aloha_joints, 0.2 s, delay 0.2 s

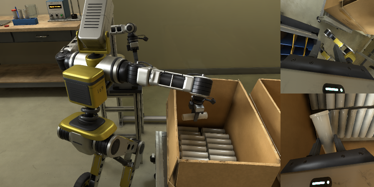R joints 72 91 -104 105 87 -50 70, 326 -446 642, 12 12 -99, -83 -54 -16, 41. L joints 101 16 -86 91 119 -85 21, 372 -43 914, -24 -26 -93, -78 -51 35, 43. Torso joints 257. Base. Camera -796 -694 1483, 75 41 -51, 46 -89 -4
[1.769, 0.276, -1.497, 1.590, 2.069, -1.490, 0.363, 0.39, 1.248, 1.588, -1.820, 1.830, 1.515, -0.876, 1.218, 0.38, 0.257, 0.000, 0.000, 0.000]

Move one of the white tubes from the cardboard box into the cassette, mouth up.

[1.662, 0.067, -1.388, 1.326, 2.253, -1.309, 0.490, 0.49, 1.437, 1.933, -1.716, 1.977, 1.661, -1.109, 0.486, 0.25, 0.257, 0.000, 0.000, 0.000]
